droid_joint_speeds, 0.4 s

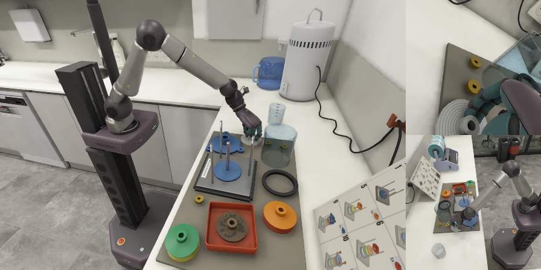R joints -7 37 17 93 -65 37 89, 626 132 35, 2 -1 -100, 93 -37 2, 20, tips 16 29 124, 24 64 125, 6 64 125, -10 40 63, -21 39 57. Torso joints 725. Base. Camera 689 -626 567, -29 76 -57, 94 33 -5

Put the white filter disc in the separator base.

[0.12, -0.22, 0.16, -0.09, 0.32, 0.20, -0.40, 0.95, 0.000, 0.000, 0.000, -0.002, -0.003, -0.001, 0.000, 0.000, 0.000, 0.000, 0.000, -0.009, -0.001, 0.000, -0.004, 0.000, 0.000, 0.000, 0.000]
